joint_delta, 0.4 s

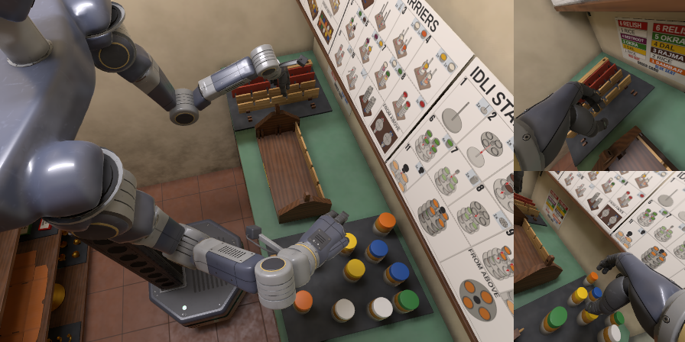R joints 5 16 32 108 45 -93 -55, 479 -264 242, 32 20 -93, 80 48 37, 71, tips 15 4 125, 23 90 126, 6 90 125, -10 40 66, -21 39 60. L joints 16 25 -19 90 -22 -95 73, 536 296 167, 16 -11 -98, -32 -95 5, 19, tips 15 -30 124, 24 -64 125, 6 -64 125, -10 -40 66, -21 -39 59. Torso joints 753. Base. Camera 308 -485 944, 6 52 -85, 97 -22 -6

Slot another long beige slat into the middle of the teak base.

R500500500500500500500501t500499500i500500500m500500500r499500500l500500500 L527494524393434554628501t500500500i500500500m500500500r500500500l501500500 B500500500
